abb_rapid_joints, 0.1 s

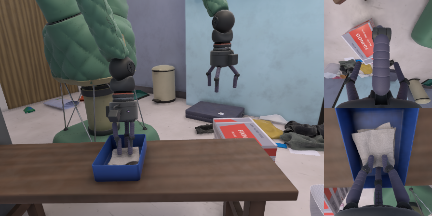R joints 19 63 30 80 -117 31 -61, 477 -269 358, 16 -24 -96, -44 -88 14, 23. L joints 2 69 11 68 -36 36 -23, 610 130 471, 0 0 -100, -78 -63 0, 102. Torso joints 19. Camera 897 -624 674, -58 75 -33, 80 60 -5
T_ROB_R: MoveAbsJ [19.4,63.2,30.3,79.6,-116.6,31.4,-60.6], vmax, fine, tool0;
T_ROB_R: g_MoveTo 22.8;
T_ROB_L: MoveAbsJ [2.4,69.4,11.0,68.2,-35.9,36.0,-23.1], vmax, fine, tool0;
T_ROB_L: g_MoveTo 101.9;
Set_torso [18.7];

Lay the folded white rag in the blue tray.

T_ROB_R: MoveAbsJ [19.8,61.5,26.5,83.6,-108.5,26.3,-68.7], vmax, fine, tool0;
